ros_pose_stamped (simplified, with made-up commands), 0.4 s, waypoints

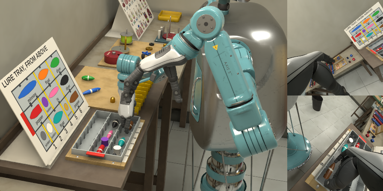R 369 -10 35, -9 -42 -90, 20 88 -43, 40, tips 15 9 124, 15 84 125, 7 43 74. L 309 475 389, 0 0 -100, -100 0 0, 96, tips 15 12 123, 21 -106 124, 4 -106 125. Base. Camera 352 1483 900, -2 -89 -45, -100 -1 5
right_pose: {position: {x: 0.3687, y: -0.0103, z: 0.0350}, orientation: {x: -0.106, y: -0.969, z: 0.221, w: 0.022}}
right_gripper: {position: 0.0402}
right_thumb: {thumb_x: 0.0146, thumb_y: 0.0087, thumb_z: 0.1242}
right_index: {index_x: 0.0149, index_y: 0.0844, index_z: 0.1253}
right_middle: {middle_x: 0.0065, middle_y: 0.0433, middle_z: 0.0739}
left_pose: {position: {x: 0.3086, y: 0.4752, z: 0.3890}, orientation: {x: -0.706, y: 0.708, z: -0.001, w: 0.000}}
left_gripper: {position: 0.0960}
left_thumb: {thumb_x: 0.0151, thumb_y: 0.0120, thumb_z: 0.1231}
left_index: {index_x: 0.0212, index_y: -0.1057, index_z: 0.1242}
left_middle: {middle_x: 0.0041, middle_y: -0.1062, middle_z: 0.1253}
base: {forward: 0.0000, left: 0.0000, turn_left: 0.000}

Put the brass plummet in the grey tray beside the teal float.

right_pose: {position: {x: 0.3686, y: -0.0135, z: 0.0348}, orientation: {x: -0.106, y: -0.969, z: 0.221, w: 0.021}}
right_thumb: {thumb_x: 0.0143, thumb_y: 0.0081, thumb_z: 0.1242}
right_index: {index_x: 0.0149, index_y: 0.0845, index_z: 0.1253}
right_middle: {middle_x: 0.0066, middle_y: 0.0433, middle_z: 0.0740}
left_pose: {position: {x: 0.3087, y: 0.4753, z: 0.3888}, orientation: {x: -0.706, y: 0.708, z: -0.001, w: 0.000}}
base: {forward: 0.0001, left: -0.0002, turn_left: 0.000}
